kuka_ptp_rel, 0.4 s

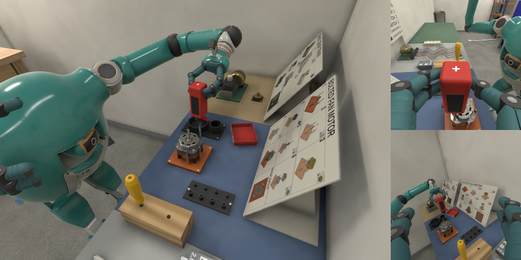R joints 61 69 41 132 109 -71 114, 385 -196 1212, 53 84 -9, 83 -54 -16, 126, tips 0 -75 146, 12 74 147, -12 74 147. L joints 84 91 -36 92 -20 80 -161, 476 213 1067, -14 -92 -37, -99 16 -2, 35, tips 0 26 145, 12 -27 146, -12 -26 146. Torso joints 348. Base. Camera 697 -286 1387, -33 68 -66, 92 39 -6

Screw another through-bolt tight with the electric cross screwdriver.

L: PTP_REL {A1 -0.25, A2 0.07, A3 0.03, A4 0.21, A5 0.03, A6 -0.18, A7 -0.16}
L: GRIP(20.5)
